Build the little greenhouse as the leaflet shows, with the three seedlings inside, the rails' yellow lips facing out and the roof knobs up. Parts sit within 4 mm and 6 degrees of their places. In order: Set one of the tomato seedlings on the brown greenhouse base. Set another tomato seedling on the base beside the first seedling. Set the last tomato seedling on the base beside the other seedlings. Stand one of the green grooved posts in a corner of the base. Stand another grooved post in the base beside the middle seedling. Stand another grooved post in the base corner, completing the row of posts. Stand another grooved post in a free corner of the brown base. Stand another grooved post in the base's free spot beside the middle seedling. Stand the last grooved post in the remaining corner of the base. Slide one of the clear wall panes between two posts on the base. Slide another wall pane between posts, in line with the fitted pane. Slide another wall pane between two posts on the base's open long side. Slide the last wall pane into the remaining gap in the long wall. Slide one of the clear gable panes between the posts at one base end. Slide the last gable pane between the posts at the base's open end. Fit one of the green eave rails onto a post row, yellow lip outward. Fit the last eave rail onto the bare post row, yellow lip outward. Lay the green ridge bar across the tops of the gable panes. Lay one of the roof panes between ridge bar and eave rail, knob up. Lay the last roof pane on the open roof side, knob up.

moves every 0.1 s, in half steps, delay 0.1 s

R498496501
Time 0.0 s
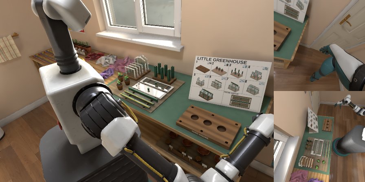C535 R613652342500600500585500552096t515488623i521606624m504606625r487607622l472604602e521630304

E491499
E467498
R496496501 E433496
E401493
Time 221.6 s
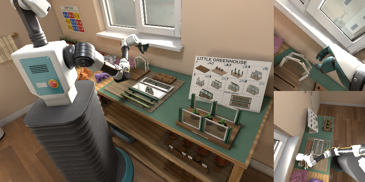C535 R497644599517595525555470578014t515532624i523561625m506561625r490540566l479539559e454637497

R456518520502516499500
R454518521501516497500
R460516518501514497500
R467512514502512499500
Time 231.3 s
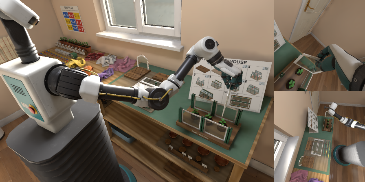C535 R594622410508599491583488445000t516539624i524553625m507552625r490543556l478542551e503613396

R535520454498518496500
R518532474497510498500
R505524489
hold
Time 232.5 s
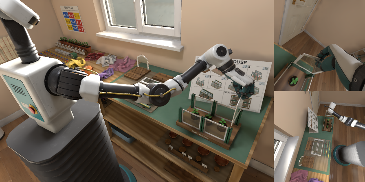C535 R601628401510599487575484435000t516539624i523553625m506552625r490543556l478542551e505609397

R496500500500500500500
R496504500
R496506500
R496506500
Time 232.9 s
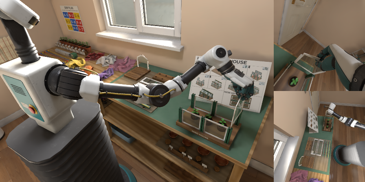C535 R601630402510599487575484435000t516539624i523553625m506552625r490543556l478542551e504610397

R496506500
R496508500
R497508498
R497508498
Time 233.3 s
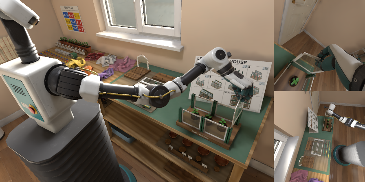C535 R601632402510599487575484436000t516539624i523553625m506552625r490543556l478542551e504611397

R496510500
R496510500
R498494499
R497490501
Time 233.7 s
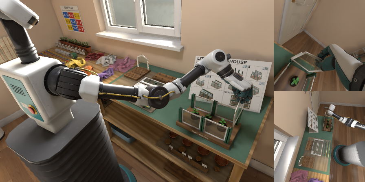C535 R601634401510599487575484435000t516539624i523553625m506552625r490543556l478542551e504612396

hold
R496496500
hold
hold
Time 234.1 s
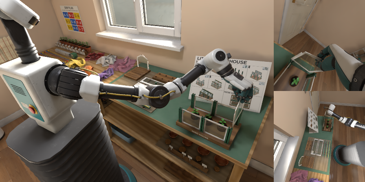C535 R601633402510599487575484436000t516539624i523553625m506552625r490543556l478542551e504611397

hold
hold
R496484500
R496472500
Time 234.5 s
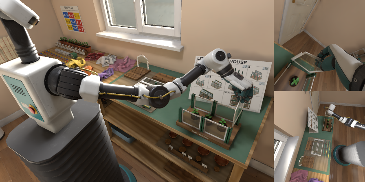C535 R601633402510599487575484436000t516539624i523553625m506552625r490543556l478542551e504611396

R496466500
R495468497
R495476497
hold
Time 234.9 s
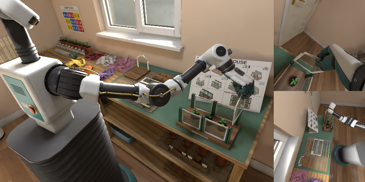C535 R601627401510599487575484436000t516539624i523553625m506552625r490543556l478542551e505609397

Rt501512495
hold
hold
R496496500499498502500
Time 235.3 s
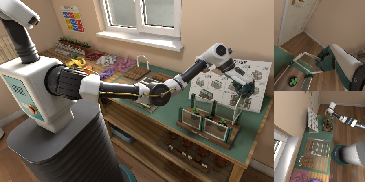C535 R601627401510599487575484436000t516539624i523553625m506552625r490543556l478542551e505609397

R497496501497496505500
R497498501498496508500
R497498501498496508500
R496498500498494508500
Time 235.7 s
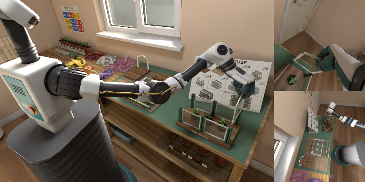C535 R601627402505599486577487438000t516539624i523553625m506552625r490543556l478542551e505606399

hold
R497496498499498502500
hold
hold
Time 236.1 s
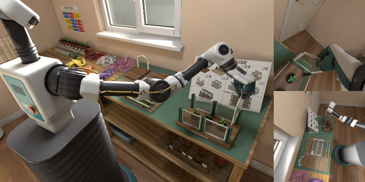C535 R601628402503599485579488440000t516539624i523553625m506552625r490543556l478542551e506606400

hold
hold
Rt500512496
R494496499
hold
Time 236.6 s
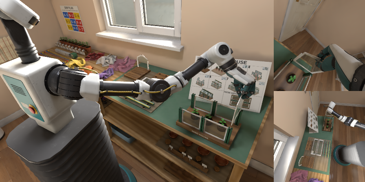C535 R601628402503599485579488440000t516539624i523553625m506552625r490543556l478542551e506606400

R495494497
hold
hold
hold
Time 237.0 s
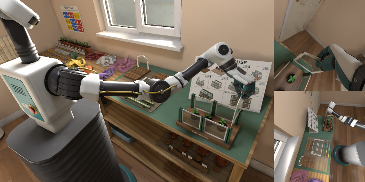C535 R601627401503599485579488440000t515539624i523553625m506552625r490543556l478542551e506606400

R496500500
R496502500
R496502500
R497500498
R497504498
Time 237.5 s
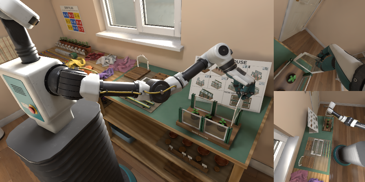C535 R601629402503599485579488440000t515539624i523553625m506552625r490543556l478542551e505606400

R496506500
R496506500
R496506500
R494506499
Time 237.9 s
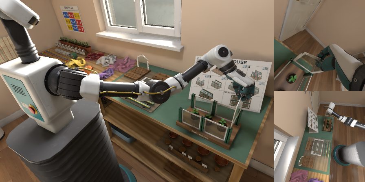C535 R601631402503599485579488440000t515539624i523553625m506552625r490543556l478542551e505607399

R494508499
R497506498
R497506498
R496506500
